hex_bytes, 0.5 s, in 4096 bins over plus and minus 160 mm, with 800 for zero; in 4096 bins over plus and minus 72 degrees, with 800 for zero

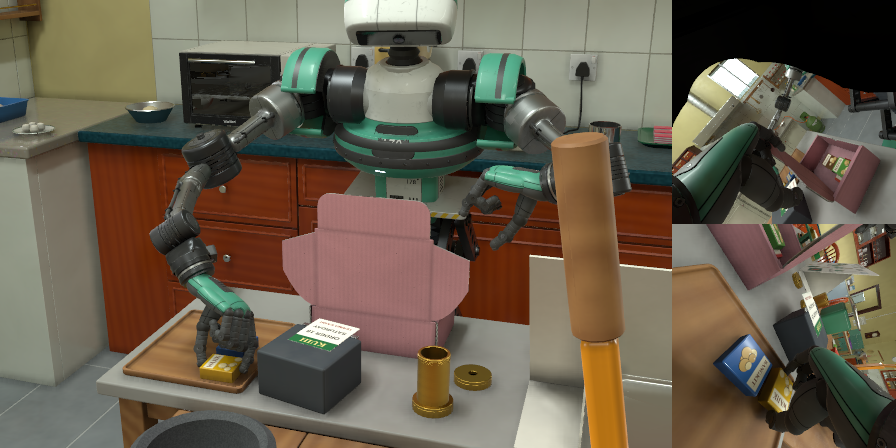R -184 630 1184, -12 91 -40, 96 0 -30, 37, tips 15 11 125, 15 82 126, 6 44 74, -10 40 66, -21 39 59. L 218 416 1215, -50 84 20, 56 49 -67, 38, tips 15 -10 125, 15 -83 126, 6 -43 74, -10 -40 66, -21 -39 60. Base. Camera 655, 0 32 95, 100 1 0

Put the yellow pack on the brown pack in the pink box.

7CD7FF79B800800800CF780C87E7F181577D7EF8008017BC8028007C480F8007D480080080080080080099E800800800800800800800800800800800800800800800800800800
